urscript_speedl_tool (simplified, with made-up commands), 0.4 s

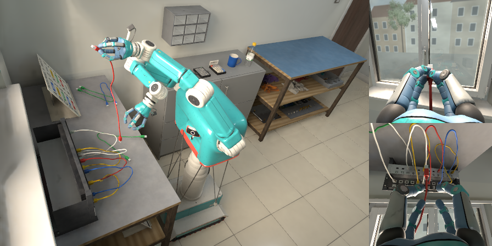R -135 886 956, -55 70 -45, 7 -50 -86, 35, tips 0 -24 123, 24 0 123, 0 24 123, -25 0 123. L -242 478 917, -74 -27 -61, -29 -69 66, 2, tips 0 0 121, 7 0 123, 0 -16 122, -15 0 122. Base. Camera 1164, 10 66 75, 99 -14 0

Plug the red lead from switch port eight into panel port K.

right: speedl(in_tool([0.011, -0.015, 0.013, 0.03, 0.02, 0.00]), a=5)
right: rq_move(182)
right: set_thumb([0.000, 0.000, 0.000])
right: set_index([0.000, 0.000, 0.000])
right: set_middle([0.000, 0.000, 0.000])
right: set_ring([0.000, 0.000, 0.000])
left: speedl(in_tool([0.000, 0.000, 0.000, 0.00, 0.00, 0.00]), a=5)
left: rq_move(255)
left: set_thumb([0.000, 0.000, 0.000])
left: set_index([0.000, 0.000, 0.000])
left: set_middle([0.000, 0.000, 0.000])
left: set_ring([0.000, 0.000, 0.002])
set_base([0.000, 0.000, 0.000])
